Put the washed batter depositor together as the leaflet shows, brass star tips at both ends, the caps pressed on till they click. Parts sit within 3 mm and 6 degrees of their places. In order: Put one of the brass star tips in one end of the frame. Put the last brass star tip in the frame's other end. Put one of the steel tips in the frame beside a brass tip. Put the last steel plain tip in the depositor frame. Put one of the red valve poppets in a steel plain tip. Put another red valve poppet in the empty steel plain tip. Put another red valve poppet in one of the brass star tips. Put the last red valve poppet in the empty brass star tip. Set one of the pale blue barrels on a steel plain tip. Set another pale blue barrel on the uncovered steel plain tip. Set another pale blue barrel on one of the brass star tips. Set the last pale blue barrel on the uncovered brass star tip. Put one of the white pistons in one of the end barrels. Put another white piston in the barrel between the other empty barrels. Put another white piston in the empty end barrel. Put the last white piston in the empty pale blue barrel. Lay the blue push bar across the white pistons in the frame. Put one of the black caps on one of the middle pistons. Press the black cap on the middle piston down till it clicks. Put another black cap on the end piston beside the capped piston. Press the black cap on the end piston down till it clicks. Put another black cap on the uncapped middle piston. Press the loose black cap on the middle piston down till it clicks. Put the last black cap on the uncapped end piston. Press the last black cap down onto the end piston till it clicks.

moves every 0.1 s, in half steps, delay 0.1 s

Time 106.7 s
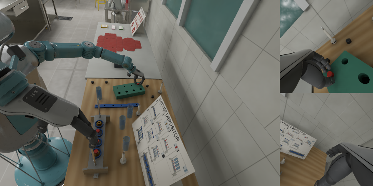C543 R467577295500600500599500485096t515488623i521606624m504606625e405585272 L517699491500600500404500472021t515471625i524435625m506433625e424631483

Lt500495500i500505500m500504500
Lt500500499i500506500m500504500
Li500501499m500504500
Li500500499m500505500
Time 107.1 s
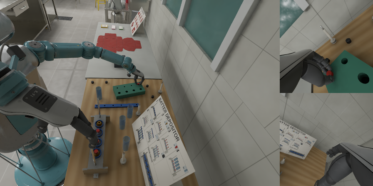C543 R467577295500600500599500485096t515488623i521606624m504606625e405585272 L517699491500600500404500472014t515468625i524440626m506438625e424631483

Lt500499500m500505500
Li500501500m500499500
L500498500t501494499i499503500m500501499
L500496500t501490497i499505499m500502498
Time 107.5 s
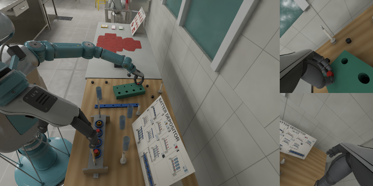C543 R467577295500600500599500485096t515488623i521606624m504606625e405585272 L517699491500600500404500472014t515470625i524440625m506441626e424631483

L500490500t501492498i499504499e502488501
L500486500i499505498m500504498
L500480500m500504499
L500480500m500503499
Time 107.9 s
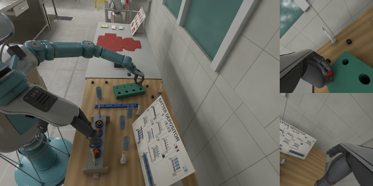C543 R467577295500600500599500485096t515488623i521606624m504606625e405584272 L517697491500600500404500472012t515468624i524440625m506441625e424629483

L502472499t500493498i500504499
L500470500
L500478500
hold
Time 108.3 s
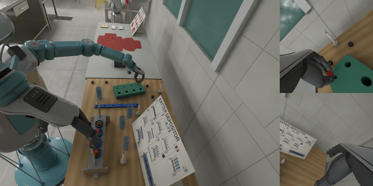C543 R467577295500600500599500485096t515488623i521606624m504606625e405584272 L517692491500600500404500472012t515468624i524441625m506441625e423627485

hold
hold
hold
L493488481
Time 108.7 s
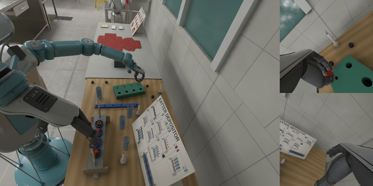C543 R467577295500600500599500485096t515488623i521606624m504606625e405584272 L517691491500600500404500472012t515468624i524441625m506441625e423626485

L487474460
L483460438
L478454421
L475450409t501492498i499505499
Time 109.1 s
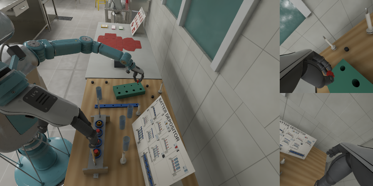C543 R467577295500600500599500485096t515488623i521606624m504606625e405584272 L514685481500600500404500472012t515468624i524441625m506441625e420624488

L473448408501502502500t501491498m500504499
L472448406t501490497i498506498m500505498e504478499
L472448406500504500500e509478495
L472450406e514482490
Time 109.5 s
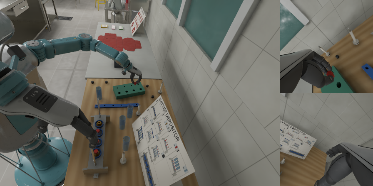C543 R467577295500600500599500485096t515488623i521606624m504606625e405584272 L508674462500600501404501473012t515468624i524441626m507441625e419620490

L472450406498504501500i499506498m499504498e517484485
L470450405
L468452405500504500500
L466458406500504500500t501493498i499504499m500502499
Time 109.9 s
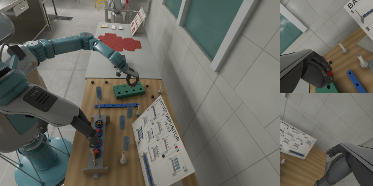C543 R467577295500600500599500485096t515488623i521606624m504606625e405584272 L502664442501600500403501475011t515468624i524441625m506442625e423616487

L461458405500504500500t501492498i499505499m500503499
L456462406501504502500t501493498e531480462
L454466407500506500500i499505498m500503499e531480460
L448472409500506500500e528484459
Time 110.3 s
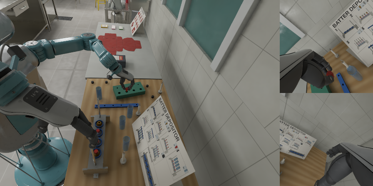C543 R467577295500600500599500485096t515488623i521606624m504606625e405585272 L494655422502600500402502478012t515468624i524441626m506441625e429613480

L442478408500506500500m500502499e529488455
L434484412e528490453
L431494415500504500500e529494446
L428504420500506500500e525498449
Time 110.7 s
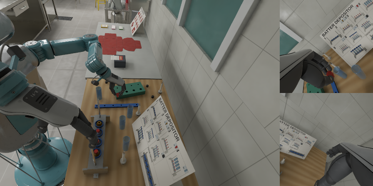C543 R467577295500600500599500485096t515488623i521606624m504606625e405585272 L481651404503600500402503481012t515468624i524441625m506441625e435611471

L423516426500506500500e524506446
L425536431500504500500e523516442
L432556436500504500500
L448576448500504500500
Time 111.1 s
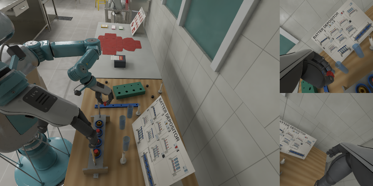C543 R467577295500600500599500485096t515488623i521606624m504606625e405584272 L466656388503600500401503485012t515468624i524441625m506441625e440612459

L461592463500504500500
L475598478498504501500
L486594487498504501500e497548488
L495576495e495536495
